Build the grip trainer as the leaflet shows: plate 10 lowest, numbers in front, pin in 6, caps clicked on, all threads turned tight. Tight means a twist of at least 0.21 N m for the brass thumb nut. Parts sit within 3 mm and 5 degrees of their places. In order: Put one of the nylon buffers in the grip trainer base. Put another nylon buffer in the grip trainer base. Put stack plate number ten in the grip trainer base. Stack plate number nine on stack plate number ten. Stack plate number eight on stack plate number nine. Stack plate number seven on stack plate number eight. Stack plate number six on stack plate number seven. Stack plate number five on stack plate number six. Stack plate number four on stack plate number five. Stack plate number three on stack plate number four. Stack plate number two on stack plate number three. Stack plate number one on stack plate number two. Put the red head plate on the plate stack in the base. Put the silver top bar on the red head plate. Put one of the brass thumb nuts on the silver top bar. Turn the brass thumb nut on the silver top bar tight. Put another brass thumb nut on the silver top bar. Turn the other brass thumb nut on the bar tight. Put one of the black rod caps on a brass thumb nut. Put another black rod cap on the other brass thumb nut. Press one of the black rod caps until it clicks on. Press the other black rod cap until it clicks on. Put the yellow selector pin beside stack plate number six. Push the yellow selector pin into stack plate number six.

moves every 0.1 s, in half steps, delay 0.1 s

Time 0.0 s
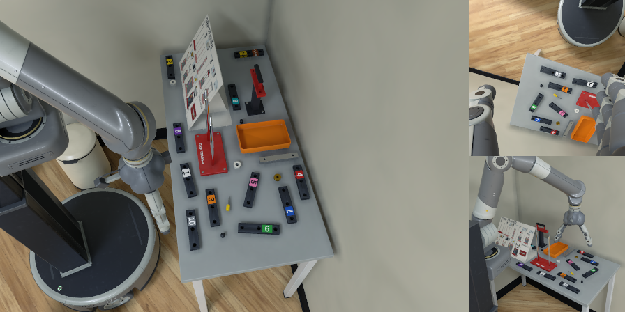C557 R458701352500600500456500590152t500408676i530590678m500590678r470590678e374588380

hold
B504500498
B514500492
B528500484
B541499477
B551499471
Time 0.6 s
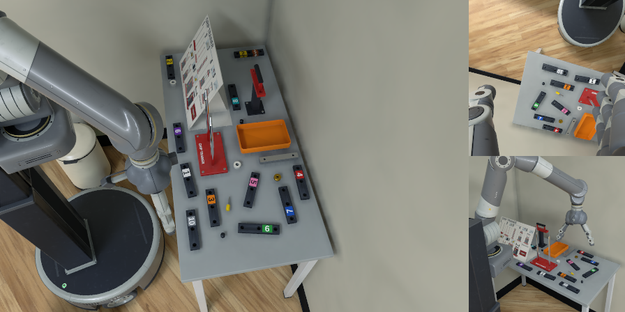C557 R466701352500600500460500592152t500408676i530590678m500590678r470590678e383588383

B557498468
R501500498 B559498467
B558498468
B554499471
B546499475
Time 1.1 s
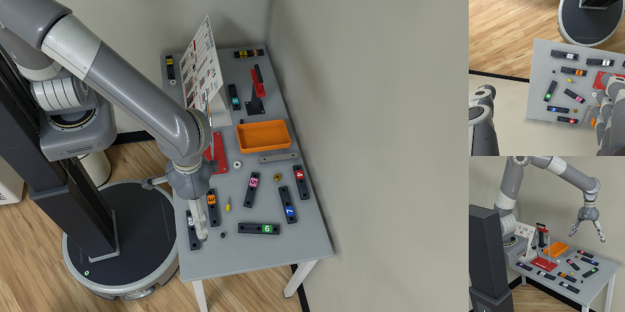C557 R488701349500600500472500596152t500408676i530590678m500590678r470590678e410588390

B535499480
B522499487
R496498501 B509500496
hold
hold
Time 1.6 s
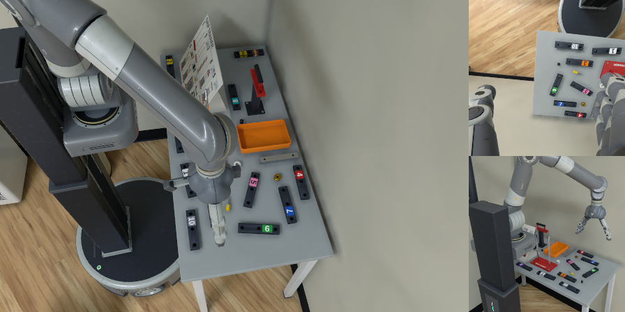C557 R495701348500600500476500597152t500408676i530590678m500590678r470590678e419588392

hold
hold
hold
hold
hold
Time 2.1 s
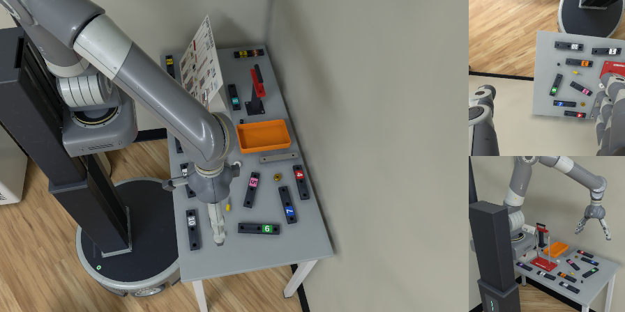C557 R495701348500600500475500597152t500408676i530590678m500590678r470590678e419588392

hold
Ri500502499r500502499
Ri500511495r500511495
Ri500517491r500517491
Ri500523487r500523487
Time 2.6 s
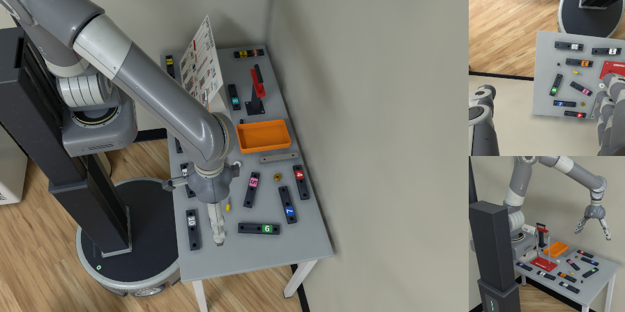C557 R495701348500600500476500597152t500408676i530599674m500590678r470599674e419588392

Ri500521487r500521487
Ri500518487r500518487
Ri500511491r500511491
hold
hold
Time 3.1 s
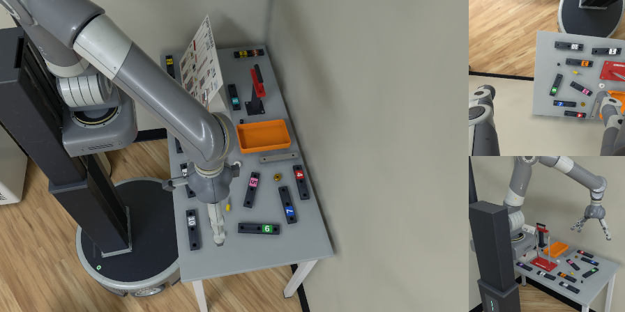C557 R495701348500600500476500597152t500407676i530624658m500590678r470624658e419588392

R502508509500510498500t500509500m500492500
R504518519501522496500t500512500m500488500
R507532534501536496500t500511500m500489500
R509544547499550494500t500509499m500490499
R511552555498558491500t500508499m500489499
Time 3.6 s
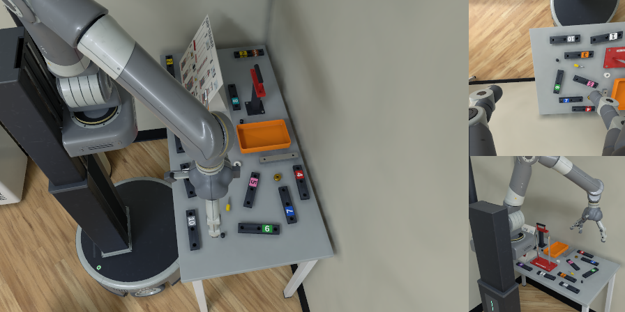C557 R497708355503600500503500600133t500420676i530624657m500577678r470624657e420588394

R511554557498562489500t500507500m500489500
R511552555498558489500t500507500m500488500
R512548551498554491500t500507500m500488500
R510544549497552493500t500507500m500488500
R511542547497550493500t500508499m500488500
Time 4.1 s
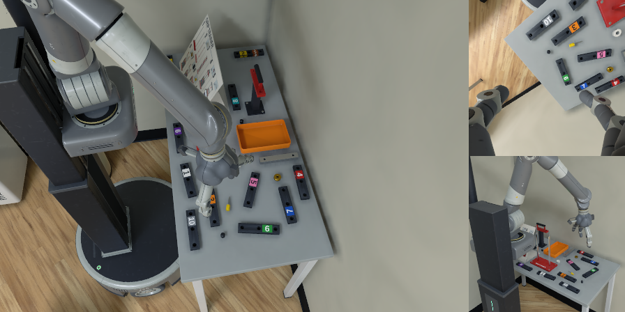C557 R500722369509599493555500583105t500430676i530624657m500558678r470625657e425587399

R510540543495546493500t500508499m500488500
R508540542495544495500t500509500m500488500
R510538543495544495500t500509500m500488500
R510538541495544497500t500510500m500488500
R508538540495544497500t500510500m500488500
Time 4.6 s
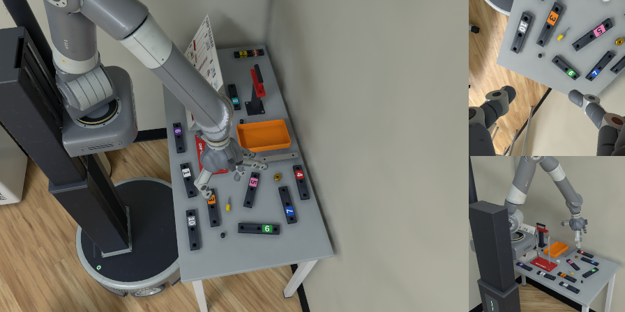C557 R503733381509598484585501552076t500442676i530624657m500541678r470625657e435589403

R510538541495546497500t500510500m500495500
R510538541493550496500t500512500m500495500e556518517
R510540541493552496500t500512500m500497500e559522522
R510544543492558498500t500512500e567528530
R511548547490566500500t500512500m500498500e575536534
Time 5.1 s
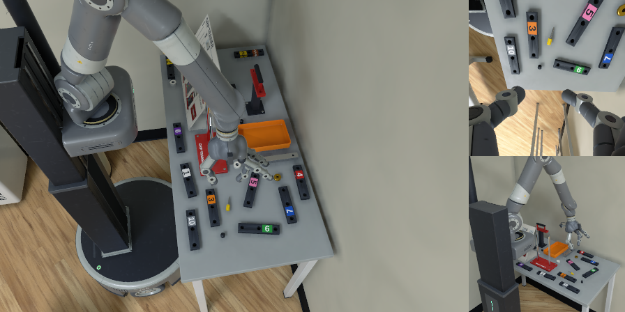C557 R505745392501597475600500505052t500457676i530624657m500533678r470625657e452595409

R513548548487570502500t500504499i500499501m500492498r500499501
R511550545489572502500t500513497i500494505m500478493r500494505
R511550545491572502500t500503499i500500501m500496499r500500501
R511550545491572504500t500512498i500496503m500489497r500496503
R512552551491572506500t500498501i500503497m500513504r500503497
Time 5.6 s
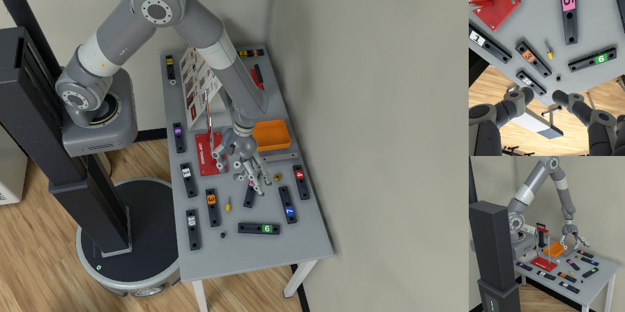C557 R508759405479594472580500439029t500468674i530622659m500521675r470622659e473609417

R513556558493572507500e567570512
R515560564494572509500e562576505
R516564571496572509500
R517564577498572508500
R517564577500572508500
